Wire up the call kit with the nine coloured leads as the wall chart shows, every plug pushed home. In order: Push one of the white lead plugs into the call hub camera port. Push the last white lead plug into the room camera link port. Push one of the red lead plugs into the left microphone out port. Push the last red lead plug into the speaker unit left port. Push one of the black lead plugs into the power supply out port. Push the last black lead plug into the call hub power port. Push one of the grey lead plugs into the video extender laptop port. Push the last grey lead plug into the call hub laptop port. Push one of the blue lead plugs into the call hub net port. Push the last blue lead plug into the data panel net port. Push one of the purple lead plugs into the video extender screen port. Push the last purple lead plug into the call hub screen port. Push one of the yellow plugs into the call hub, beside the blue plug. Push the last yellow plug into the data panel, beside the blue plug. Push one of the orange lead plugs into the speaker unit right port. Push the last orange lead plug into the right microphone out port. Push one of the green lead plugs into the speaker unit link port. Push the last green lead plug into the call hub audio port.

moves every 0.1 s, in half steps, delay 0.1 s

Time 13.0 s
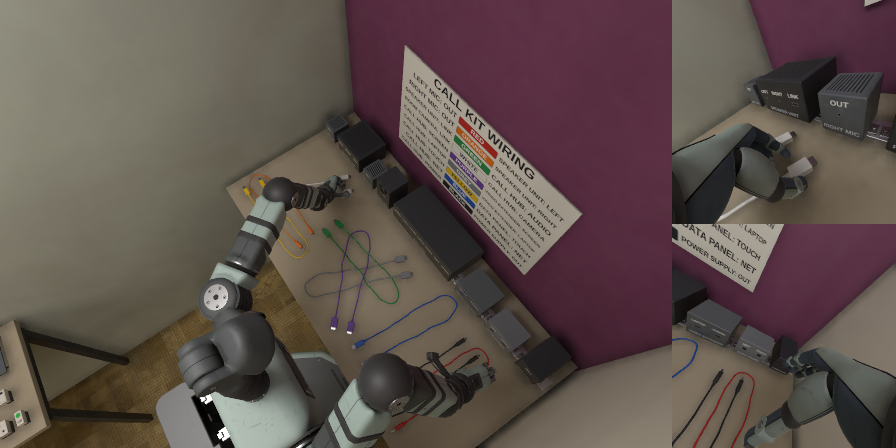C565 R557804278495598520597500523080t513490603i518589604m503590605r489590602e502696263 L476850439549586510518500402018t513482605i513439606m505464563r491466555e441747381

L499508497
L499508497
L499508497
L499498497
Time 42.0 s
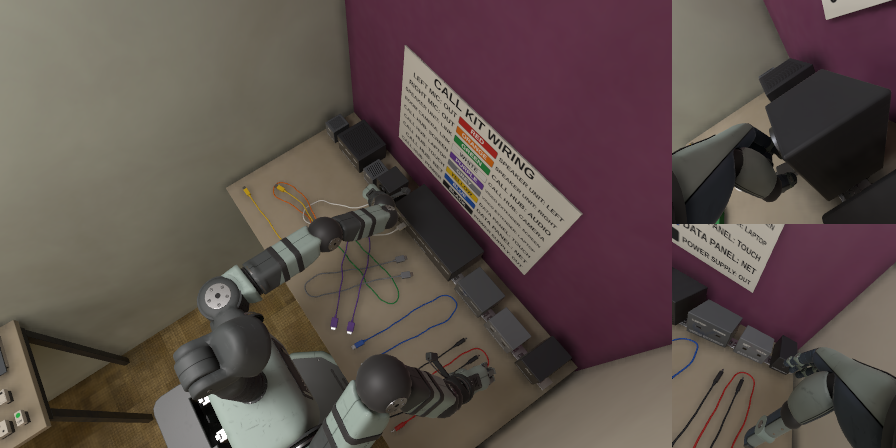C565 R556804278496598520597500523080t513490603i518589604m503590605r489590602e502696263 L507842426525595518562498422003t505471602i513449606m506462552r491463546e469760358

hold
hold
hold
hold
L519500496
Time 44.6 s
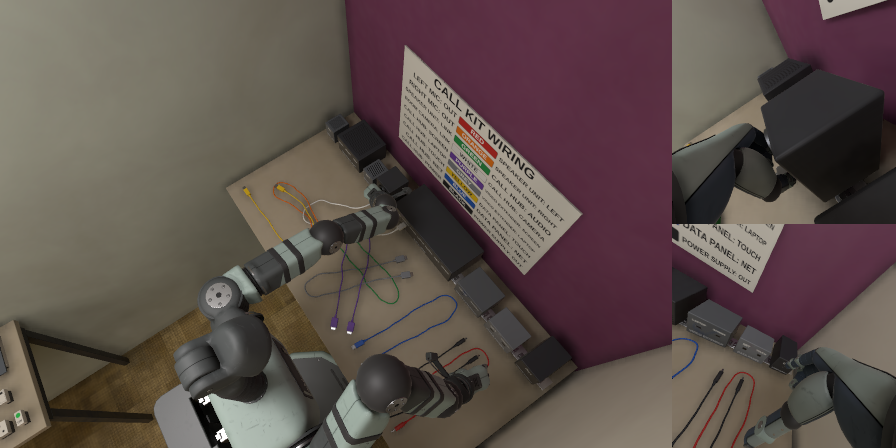C565 R556804277496598520597500523060t513490603i513588604m505538567r491534564e502696263 L508842426525595518563498422003t504471602i513448606m506462552r491463546e470763357

Rr500500495
L517498496t508480492i505526488
Rr500500499 L512496496498504499500t502494499i501508498
L509494494497504501500t500501500i500499500
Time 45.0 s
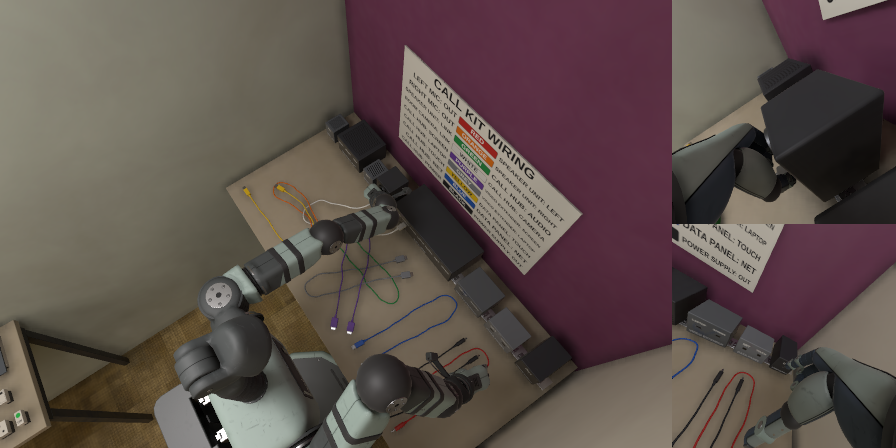C565 R556804278496598520597500523060t513489603i513588604m506536563r492534555e502696263 L508842426525595518562498422003t504471602i513447606m506462552r491463546e470763357

L503494495499504502500
L497494493499502502500t500502500
L494494494498502503500t500502500i500502499
L494494494496500502500t500504500i500501499
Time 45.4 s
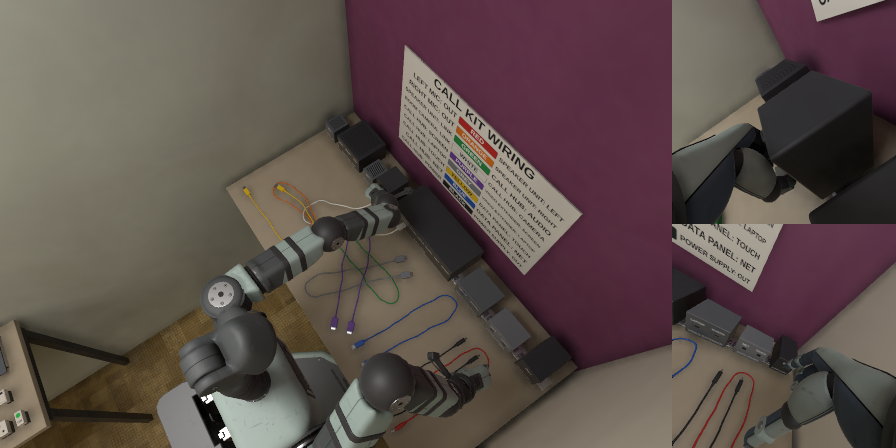C565 R557804278495598520597500522060t513489603i513588604m506536563r492534556e502696263 L509842426524596516561498421007t504472602i512443607m506462552r491463546e470760358

L494492494496500502500t503507501i500497498m500500502r500501503
L494488494t506506502m500501505r500503505
L490480493501500503500t507504502i501499499m500500506r500502506
L479472489m500500505r500502506
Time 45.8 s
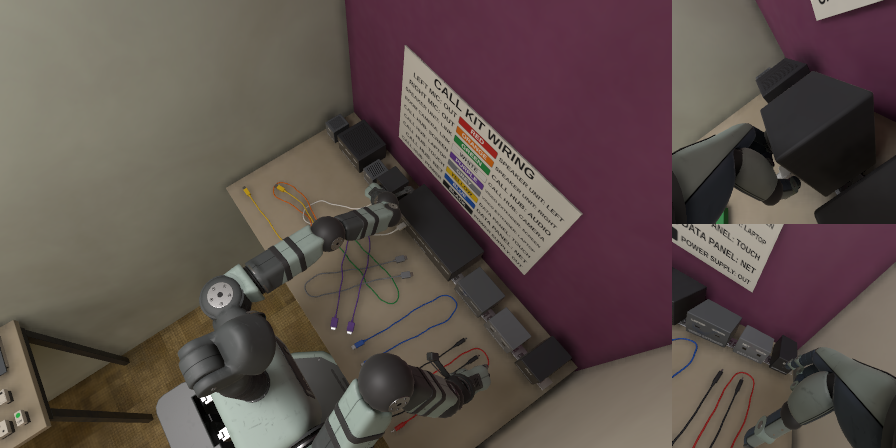C565 R557804277495598520597500523060t513489603i513588604m506536563r492534556e502696262 L508840425522597514561497421014t508478603i512441605m506463555r491465550e470760358

L459464476t503501501m500500505
L442460460i500501501
L429468444m499501503r500500501
L423480438497500501500t501500500e452438533
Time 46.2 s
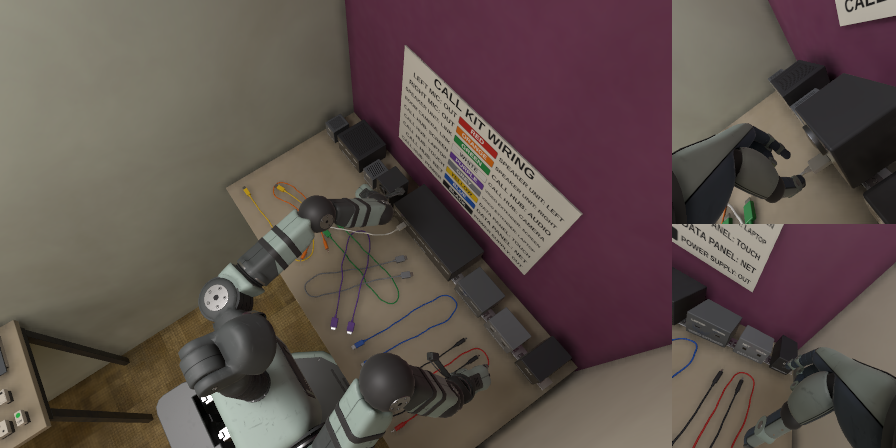C565 R557804278495598520597500523060t513489603i513588604m506536563r492534556e502696263 L499833419522596515561498421015t512480604i513441605m506463561r491467555e465743364

L440492449
L461498465m500500501
L480500483
hold
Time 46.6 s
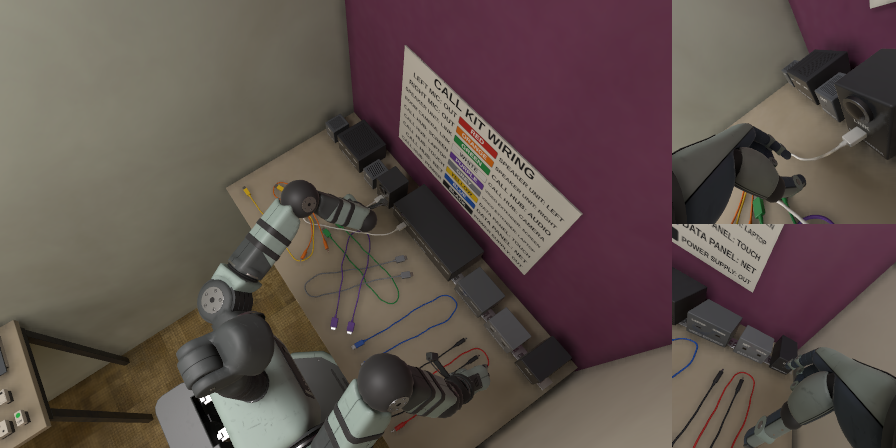C565 R557804278495598520597500523060t513489603i513588604m506536563r492534556e502696263 L487831410522597514561497421014t512480604i513441606m505464562r491466555e457733369

hold
hold
B500501499
B501508495
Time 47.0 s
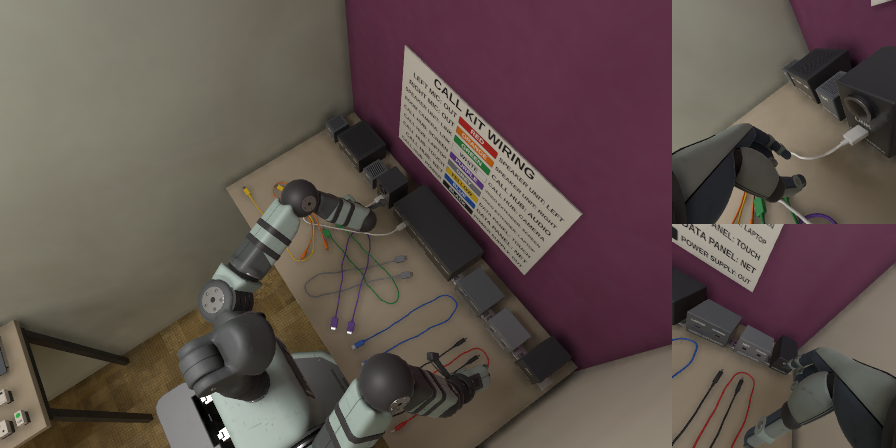C565 R557804278495598520597500523060t513489603i513588604m506536563r492534556e502696263 L487831410522597514561497421014t513480604i513441606m505464562r491466555e456732369

B504521488
B507534481
B508544475
B509550471
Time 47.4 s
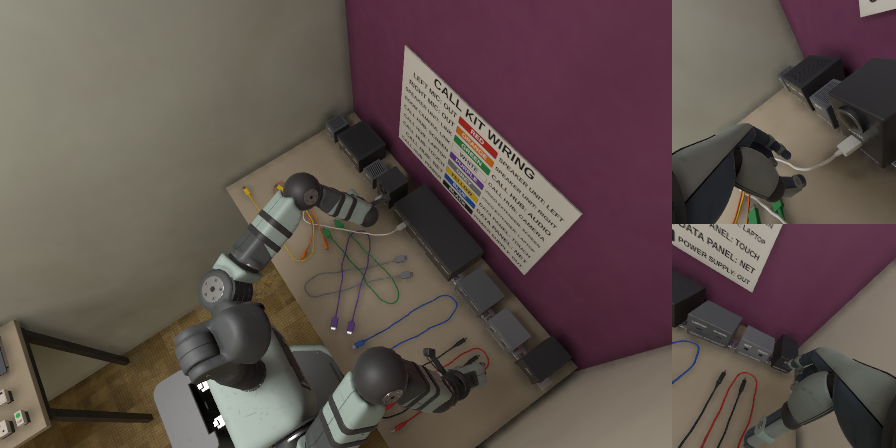C565 R554804281496598521598500518060t513489603i513588604m506536563r492534556e499696268 L490831416522597513558498418014t513480604i513441606m505464562r491466555e457732376

B510553469
B510550471
B509543475
B507533480
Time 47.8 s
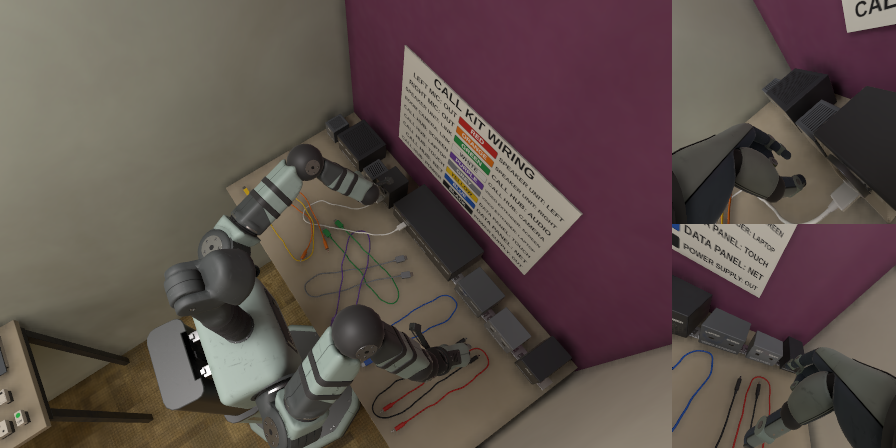C565 R547804292498598520600500510060t513489603i513588604m506536563r492534556e492696282 L495832433523597510550497414014t513480604i513441606m505464562r491466555e459732394

L500496491 B504521487
hold
hold
hold
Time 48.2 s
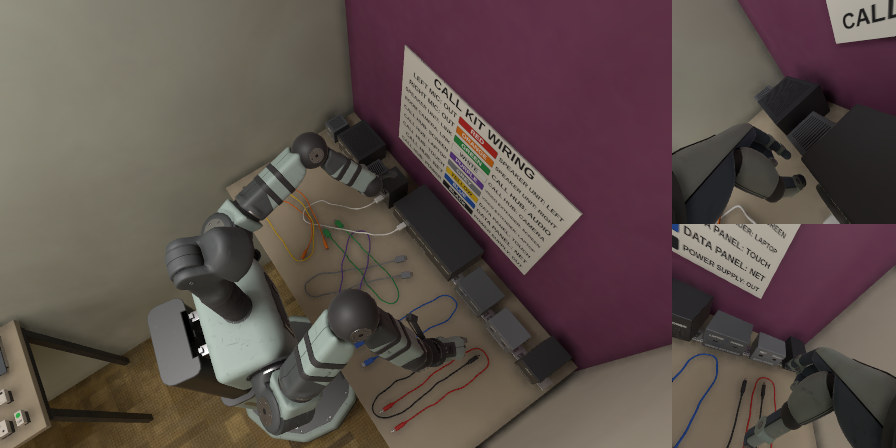C565 R545804295499598520600500506060t513489603i513588604m506536563r492534556e489696289 L498832437523597509547497412014t513480604i513441606m505464563r491466555e461732402

hold
hold
hold
hold
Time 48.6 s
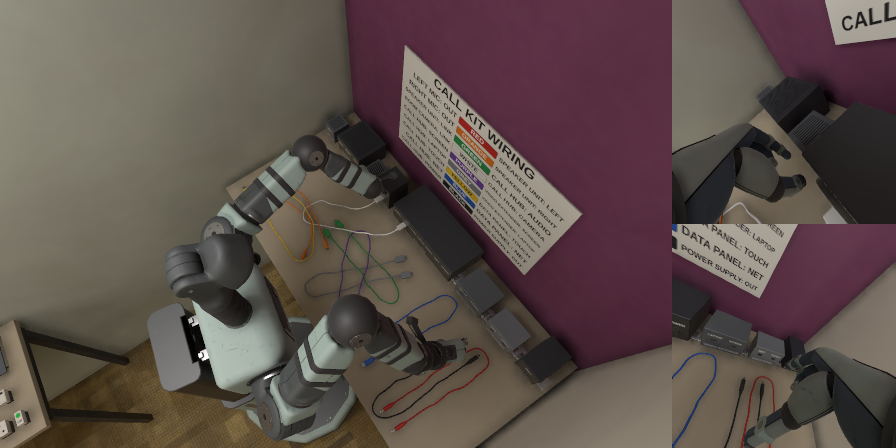C565 R545804294499598521600500506060t513489603i513588604m506536563r492534556e489696289 L498831436523597510547497412014t513480604i513441606m505464563r491466555e461732402

hold
hold
hold
R494504493500492504500t500502501i500498501e522498470 L498484488502510501500
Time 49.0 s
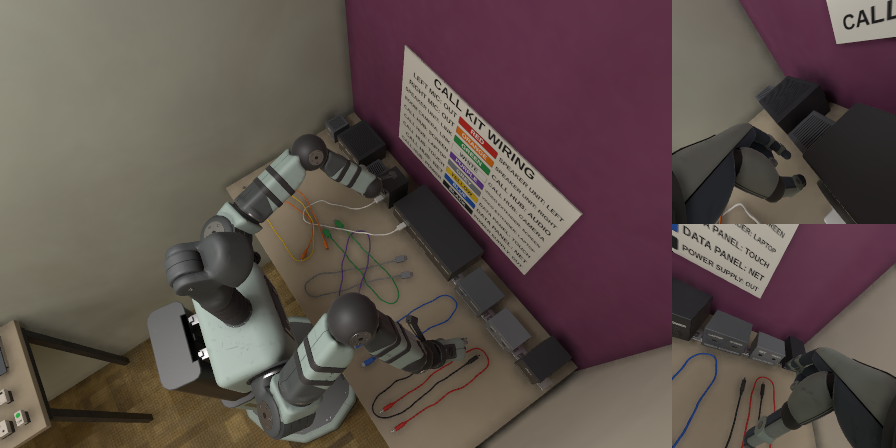C565 R545804295499598521600500506060t513489603i513588604m506536563r492534556e489696289 L498831437523597510547497412014t513480604i513441606m505464562r491466555e461732402

R490512489498480510500t500505501i500494501e539496441 L499468478502520501500
R483522479496464518500t500508500i500491497e550504426 L500448461502536501500
R476530470497452523500t500510497i500490493e555516430 L502436446503550503500
R471536468495444526500t500510493i500491488 L502438440503558503500
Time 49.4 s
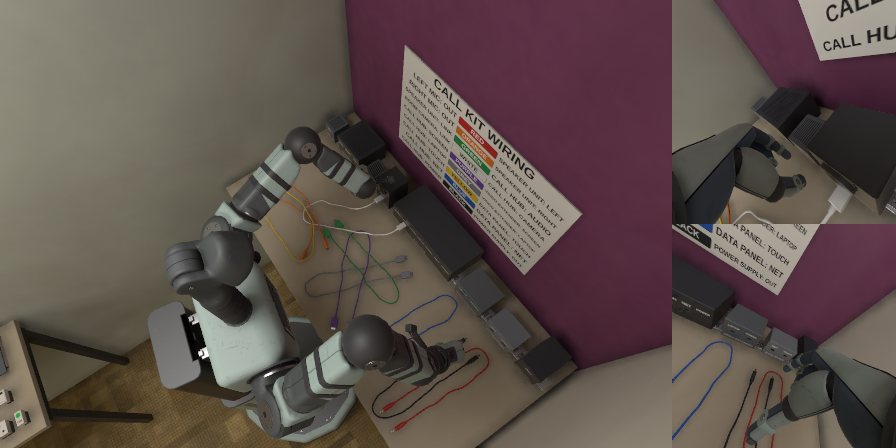C565 R542808292485597517596510526051t513494604i513579604m506536563r492534556e495695278 L498823431524597506528499404014t513480604i513441606m505464563r491466555e458725402

R468540469491440525500t500507494i500491489 L501452437501560503500
R467542470489438519500i500491493 L501468437499562502500
R464542471491436516500i501490497 L503478438499562502500
R462542472493434512500t498495491i501490499 L502476440499562502500
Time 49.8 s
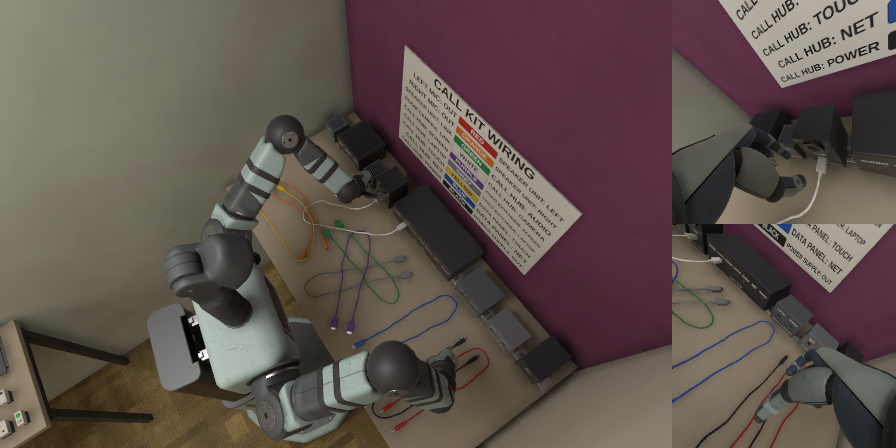C565 R535817285464593500572528563030t513509607i513567592m506536563r492534556e505702269 L499814416523597496482500402014t513480604i513441606m505464563r491466555e449712402

R462542468494434508500t499499489i501495500 L501470437501562503500
R460542467500434504500t500505491i501496500 L500464439501560503500e446482520
R458542466507434503500t500508494i500498500 L502462444499554502500e445488522
R458542466513434501500t501510496 L501470457500542500500
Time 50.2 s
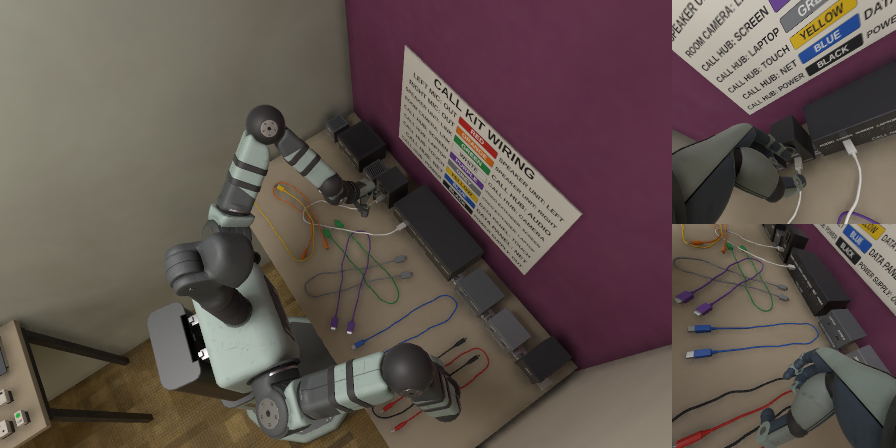C565 R526826278464591480531532589026t513509593i514559592m506536563r492534556e512711269 L500807403517598488441500419014t513480604i513441606m505464563r491466555e439707405

R461540465517436501500t501510498 L499480471500528500500
R463536464521438502500t501504499 L500490485499514502500
R462534466524438506500t500502500
R464536467525442509500t500501500
